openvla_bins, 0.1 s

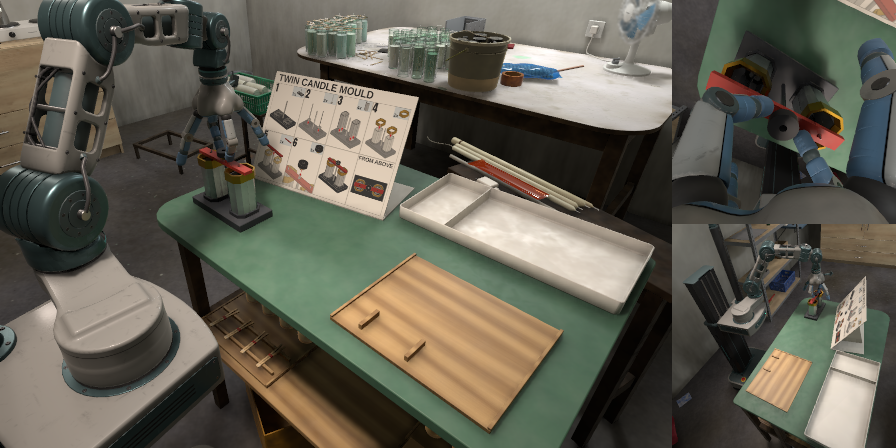R -260 -172 1049, 0 83 55, 53 47 -70, 39, tips 0 -28 157, 101 0 154, 0 29 157, -101 0 154. Base. Camera 602, 0 -83 -55

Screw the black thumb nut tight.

128 128 128 128 93 104 67 128 128 128 130 128 126 128 128 128 126 128 126 128 128 128
